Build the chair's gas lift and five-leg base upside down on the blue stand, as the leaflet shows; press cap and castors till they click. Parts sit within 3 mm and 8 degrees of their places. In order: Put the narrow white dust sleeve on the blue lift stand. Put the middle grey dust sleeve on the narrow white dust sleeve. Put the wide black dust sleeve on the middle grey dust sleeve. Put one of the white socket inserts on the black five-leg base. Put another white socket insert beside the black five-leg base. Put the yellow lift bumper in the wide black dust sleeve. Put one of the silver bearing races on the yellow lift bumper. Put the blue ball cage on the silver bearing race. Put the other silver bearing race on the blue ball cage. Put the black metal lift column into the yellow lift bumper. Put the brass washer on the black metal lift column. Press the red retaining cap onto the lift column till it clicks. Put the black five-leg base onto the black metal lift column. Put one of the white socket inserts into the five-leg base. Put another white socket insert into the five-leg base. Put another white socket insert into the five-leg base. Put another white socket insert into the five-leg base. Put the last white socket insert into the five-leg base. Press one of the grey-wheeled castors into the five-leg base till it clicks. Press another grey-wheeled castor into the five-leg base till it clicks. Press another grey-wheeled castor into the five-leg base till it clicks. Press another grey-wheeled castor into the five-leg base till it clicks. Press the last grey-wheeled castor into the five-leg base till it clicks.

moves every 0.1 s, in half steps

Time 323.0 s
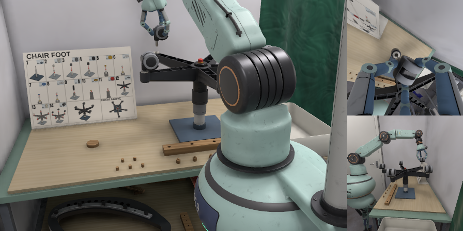C523 R482553575512597522596483522044t500475645i528516646m472516646e507498480

R497516504
hold
hold
hold
R500502498500498502500
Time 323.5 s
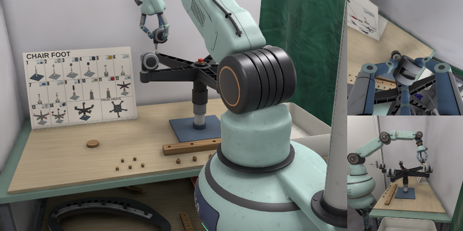C523 R482555576513597523596483521044t500475645i528516646m472516646e506499481

R501506496499498504500
R503508496
R502508498
R500510498
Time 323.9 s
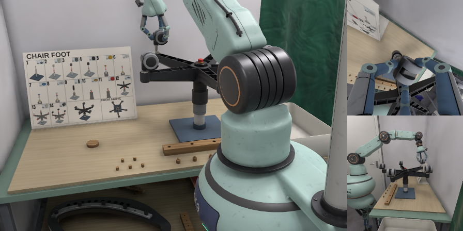C523 R482557575511597523596484522044t500475645i528516646m472516646e507497480

R500510500
R500510500
R500510500
R498510500
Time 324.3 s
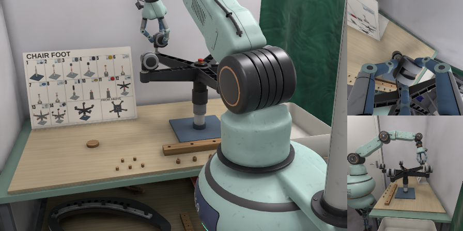C523 R482559575511597523596484522044t500475645i528516646m472516646e507497480

R498510500
R500508500
R500508500
R500510500
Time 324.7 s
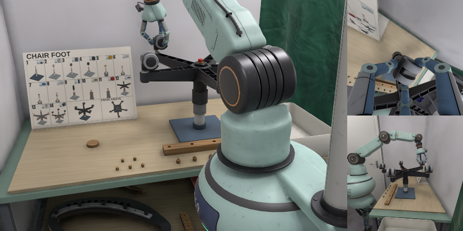C523 R482561575511597522596484522044t500475645i528516646m472516646e507497480

R500510500
R500510500
R500510498
R500512500
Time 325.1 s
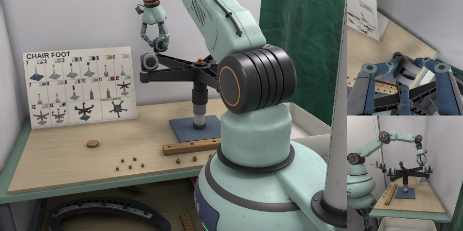C523 R482564575511597523596484522044t500475645i528516646m472516646e507497480

R500512500
R500500500
hold
hold
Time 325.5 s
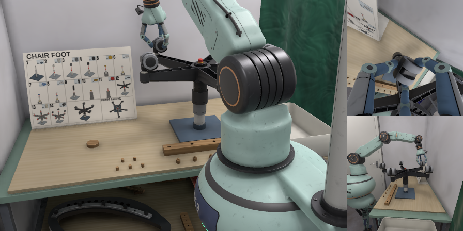C523 R481564575511597522596484522044t500475645i528515646m472516646e506498480

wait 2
Rt500518493i473488488
hold
R502502498t500525487i465483480m536481479
R502506498t500527486i463481478m538480477
R502510500t500527485i463481477m538480476
R502514500t500527486
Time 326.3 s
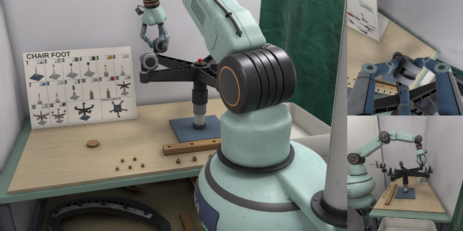C523 R481564575510597523596484522043t500475645i528516646m472516646e506498480

R502516498
R502518498498500500500
R502520498
R504520499
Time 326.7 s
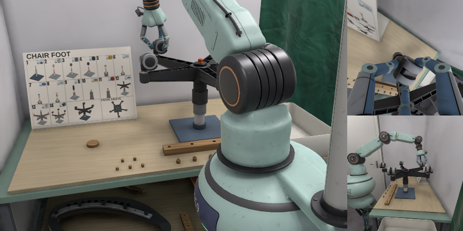C523 R481566575510597523596485522043t500476645i528516646m472517646e506498480

R504522499
R504526499t500526487i461481477
R504526499t500527485i462479477m536478477
hold
hold
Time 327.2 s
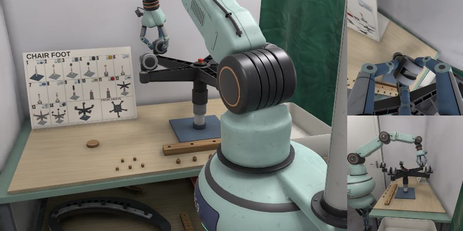C523 R481566575510597523596485522043t500476644i529515646m473517645e506498480

R506510499
R506498499
R506496499
R504496499
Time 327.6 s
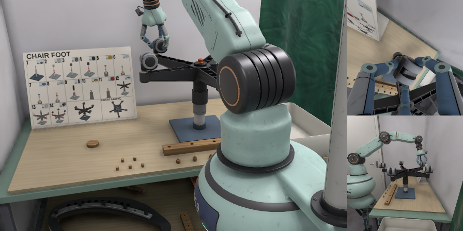C523 R481565575510597522596485522043t500476645i529515646m473516645e506498480

hold
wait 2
R502504498
R503506496500498500500
hold
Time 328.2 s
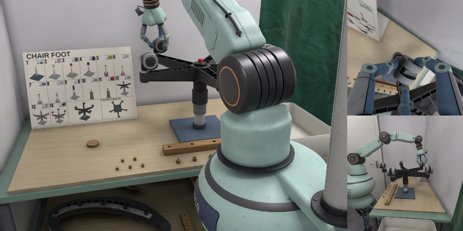C523 R481565575511597522596484522043t500476645i529515646m473516645e506498480

hold
hold
R502508498
R502510498t500521490i470484485m528483485
Rt500507498i489494497m510494497
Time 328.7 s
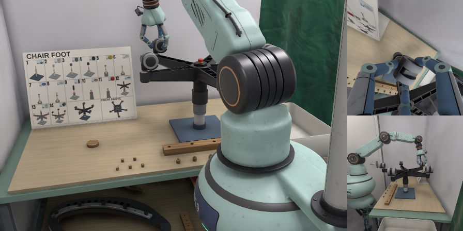C523 R481565575511597522596484523043t500475645i529515646m473516645e506498480

Rt500499500i500501500m499500500
Rt500497500i502502500m497502500
Rt500496499i503503500m495503500
Rt500491500i502504500m493504501
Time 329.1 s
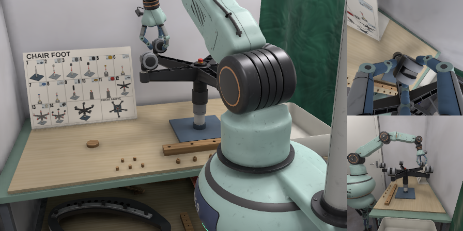C523 R481566575511597522596484523051t500471645i534516646m471518645e506498480

Rt500489501i502505500m497501501
Rt500493502i501505500
R500496500i500503500
R500478500i499500500
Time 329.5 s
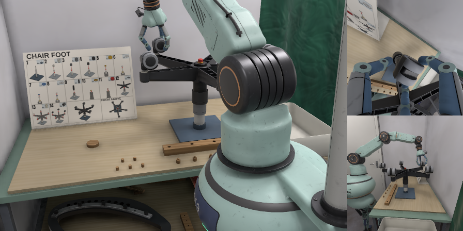C523 R482566575511597522596484523062t500462647i535521646m467519646e506498480

R500460498
R501450492
R506450481t500495500i504502500m495503500
R510458455498500502500i503501500
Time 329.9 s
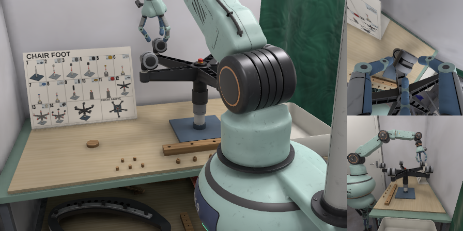C523 R482556573510597522596484523062t500461647i535521646m467519646e507494478

R514468433496500501500
R520470414496500501500
R521470406493500503500
R522470402493500503500
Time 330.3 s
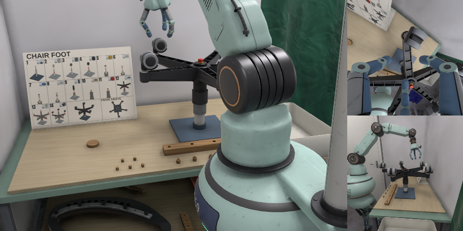C523 R486549555509598519596487523070t500457647i537521646m463521646e511477462

R522472402493500503500
R522472400493500503500
R522472402494500501500
R521474408492500501500
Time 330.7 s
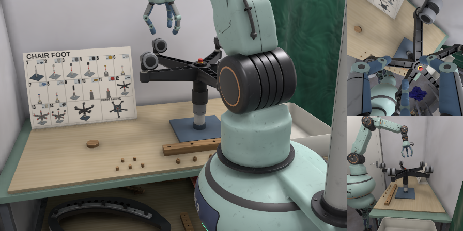C523 R491543533507598516597490524070t500457647i537521646m463521646e517464443

R520476414
R517478426494502501500
R513482437494502501500
R511486453496500501500
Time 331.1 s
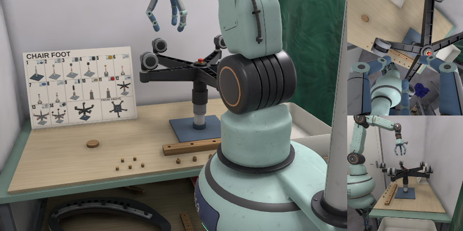C523 R495538516506599512597491524070t500457647i537521646m463521646e522459429

R508490465496500501500
R504494480
R501498494
hold
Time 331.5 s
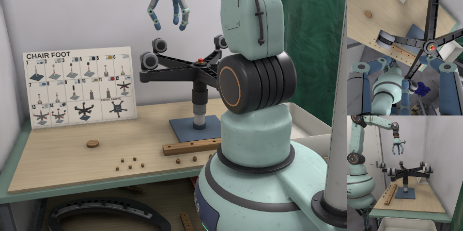C523 R496536511505599511597492524070t500457647i537521646m463521646e524458424

hold
hold
hold
hold
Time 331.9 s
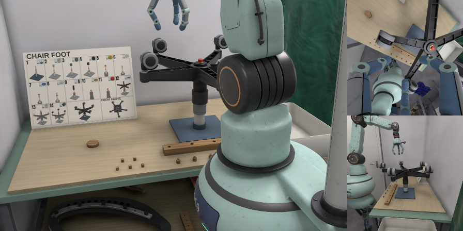C523 R496536511505599511597492524070t500457647i537521646m463521646e523458425

hold
hold
hold
hold
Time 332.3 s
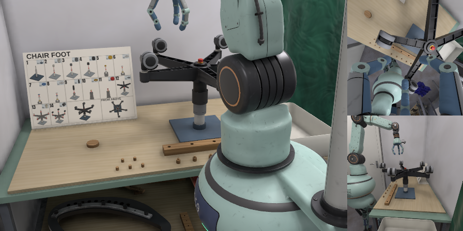C523 R496536512505599511597492524070t500457647i537521646m463521646e523458425

done
